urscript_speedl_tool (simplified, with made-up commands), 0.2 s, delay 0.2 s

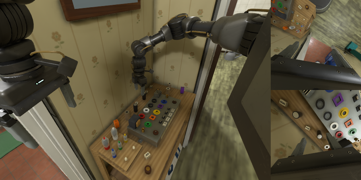R -3 511 713, -3 100 -2, 52 0 -85, 68. L -202 218 205, 0 100 0, -28 0 -96, 110. Base. Camera 671, -3 58 82, 100 6 0

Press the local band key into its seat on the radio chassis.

right: speedl(in_tool([-0.008, -0.065, 0.153, 0.08, -0.14, 1.01]), a=5)
right: rq_move(170)
left: speedl(in_tool([0.000, 0.000, 0.000, 0.00, 0.00, 0.00]), a=5)
left: rq_move(0)
set_base([0.000, 0.000, 0.00])
